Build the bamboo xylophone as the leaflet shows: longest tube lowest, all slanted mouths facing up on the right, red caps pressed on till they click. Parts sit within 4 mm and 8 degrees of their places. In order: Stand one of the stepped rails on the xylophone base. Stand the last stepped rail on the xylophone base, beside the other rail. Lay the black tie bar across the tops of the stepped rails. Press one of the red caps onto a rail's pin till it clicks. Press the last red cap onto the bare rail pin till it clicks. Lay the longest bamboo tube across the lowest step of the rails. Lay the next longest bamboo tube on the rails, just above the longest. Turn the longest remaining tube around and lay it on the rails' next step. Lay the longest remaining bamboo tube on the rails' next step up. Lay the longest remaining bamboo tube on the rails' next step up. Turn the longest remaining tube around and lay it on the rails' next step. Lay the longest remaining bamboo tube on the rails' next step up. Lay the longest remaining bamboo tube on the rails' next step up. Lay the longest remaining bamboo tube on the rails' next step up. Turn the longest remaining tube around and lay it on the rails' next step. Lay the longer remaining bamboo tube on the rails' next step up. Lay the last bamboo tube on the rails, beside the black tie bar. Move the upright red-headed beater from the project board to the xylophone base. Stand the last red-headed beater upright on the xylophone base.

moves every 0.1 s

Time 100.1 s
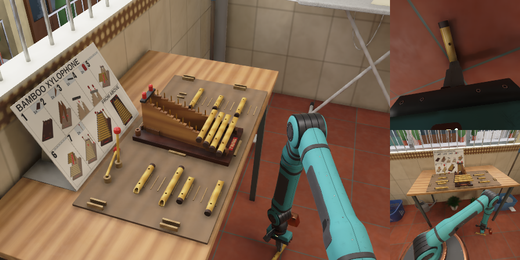C537 R599908550511599492422514561000

R502500499
hold
R502500498
R503500498
R503500498
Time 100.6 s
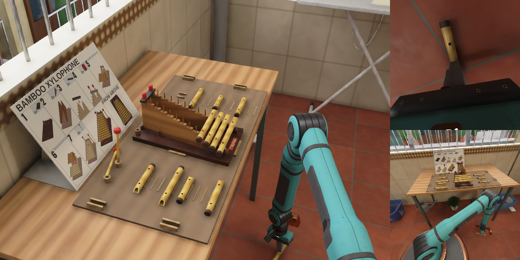C537 R600908549511599492422514561000

R503500498
hold
hold
hold
R500497500
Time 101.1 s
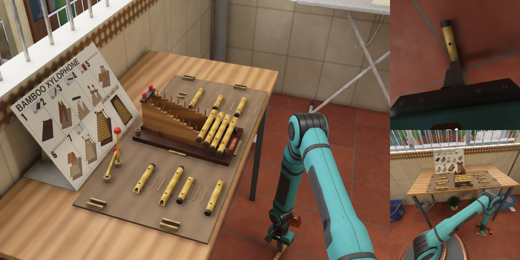C537 R600908549511599492422514561000

R500494500500500500532
R500489500
R500487500
R500487500
R500489499
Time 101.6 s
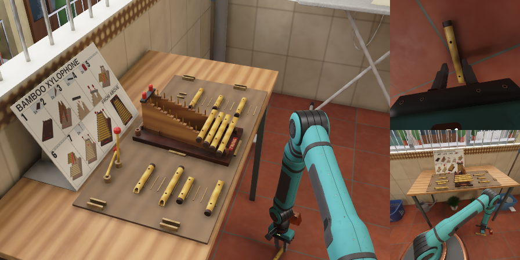C537 R600904549511599491422514561032

hold
R500496500
hold
hold
R501506500
R501513500
